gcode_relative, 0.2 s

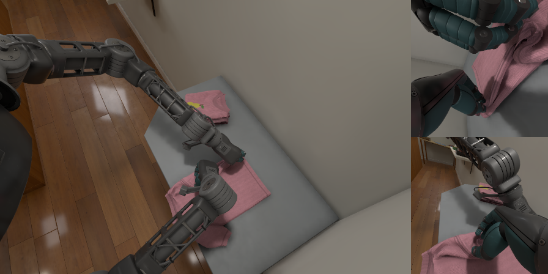R 475 103 64, -27 5 -96, 19 98 0, 25, tips 15 27 124, 21 67 125, 4 67 125, -13 68 122. L 623 201 31, 47 34 -81, -58 81 0, 0, tips 15 -37 126, 22 -50 126, 4 -48 125, -13 -47 121. Base. Camera 464 -200 816, 6 53 -85, 100 -7 2

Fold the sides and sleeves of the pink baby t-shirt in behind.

T1 G91 G1 X3.8 Y7.8 Z-0.2 A-0.4 B-2.7 C0.4 S27.0
